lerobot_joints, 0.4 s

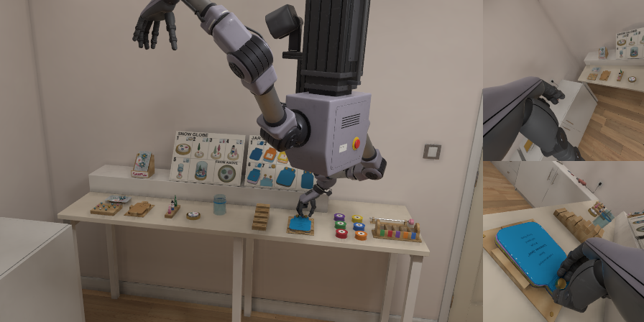R joints -14 41 86 75 -52 -66, 341 -451 895, 0 -2 -100, 69 73 -2, 22, tips 14 28 124, 22 65 125, 5 66 125, -11 40 66, -27 38 59. L joints 25 136 69 -43 93 166, 293 483 1753, 0 0 -100, -100 0 0, 96, tips 15 12 123, 26 -105 124, 5 -106 125, -16 -106 122, -40 -102 103. Torso joints 754. Base. Camera -720 1244 1783, 64 -71 -29, -74 -67 2
{"right_j1.pos": -14.2, "right_j2.pos": 41.0, "right_j3.pos": 86.3, "right_j4.pos": 75.5, "right_j5.pos": -52.3, "right_j6.pos": -65.5, "right_grip.pos": 23, "right_thumb_x.pos": 14.5, "right_thumb_y.pos": 28.4, "right_thumb_z.pos": 124.1, "right_index_x.pos": 22.1, "right_index_y.pos": 65.2, "right_index_z.pos": 124.8, "right_middle_x.pos": 5.0, "right_middle_y.pos": 65.5, "right_middle_z.pos": 125.2, "right_ring_x.pos": -11.3, "right_ring_y.pos": 39.8, "right_ring_z.pos": 65.7, "right_little_x.pos": -27.1, "right_little_y.pos": 37.9, "right_little_z.pos": 59.1, "left_j1.pos": 24.5, "left_j2.pos": 135.9, "left_j3.pos": 69.1, "left_j4.pos": -43.0, "left_j5.pos": 92.8, "left_j6.pos": 165.6, "left_grip.pos": 100, "left_thumb_x.pos": 15.0, "left_thumb_y.pos": 12.0, "left_thumb_z.pos": 123.1, "left_index_x.pos": 25.9, "left_index_y.pos": -105.4, "left_index_z.pos": 124.4, "left_middle_x.pos": 5.0, "left_middle_y.pos": -106.2, "left_middle_z.pos": 125.3, "left_ring_x.pos": -16.1, "left_ring_y.pos": -106.4, "left_ring_z.pos": 121.7, "left_little_x.pos": -39.7, "left_little_y.pos": -102.0, "left_little_z.pos": 103.2, "t1.pos": 753.6, "forward.pos": 0.0, "left.pos": 0.0, "turn_left.pos": 0.0}

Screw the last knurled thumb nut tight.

{"right_j1.pos": 7.2, "right_j2.pos": 34.5, "right_j3.pos": 65.6, "right_j4.pos": 69.5, "right_j5.pos": -91.4, "right_j6.pos": -113.2, "right_grip.pos": 23, "right_thumb_x.pos": 14.5, "right_thumb_y.pos": 28.9, "right_thumb_z.pos": 124.2, "right_index_x.pos": 21.7, "right_index_y.pos": 64.5, "right_index_z.pos": 124.8, "right_middle_x.pos": 5.0, "right_middle_y.pos": 65.6, "right_middle_z.pos": 125.2, "right_ring_x.pos": -11.4, "right_ring_y.pos": 39.9, "right_ring_z.pos": 65.6, "right_little_x.pos": -27.4, "right_little_y.pos": 38.0, "right_little_z.pos": 58.6, "left_j1.pos": 24.6, "left_j2.pos": 135.8, "left_j3.pos": 69.2, "left_j4.pos": -43.0, "left_j5.pos": 92.8, "left_j6.pos": 165.6, "left_grip.pos": 100, "left_thumb_x.pos": 15.0, "left_thumb_y.pos": 11.9, "left_thumb_z.pos": 123.1, "left_index_x.pos": 25.9, "left_index_y.pos": -105.4, "left_index_z.pos": 124.4, "left_middle_x.pos": 5.0, "left_middle_y.pos": -106.2, "left_middle_z.pos": 125.3, "left_ring_x.pos": -16.1, "left_ring_y.pos": -106.4, "left_ring_z.pos": 121.7, "left_little_x.pos": -39.7, "left_little_y.pos": -102.0, "left_little_z.pos": 103.2, "t1.pos": 753.6, "forward.pos": -0.2, "left.pos": 0.0, "turn_left.pos": 0.0}
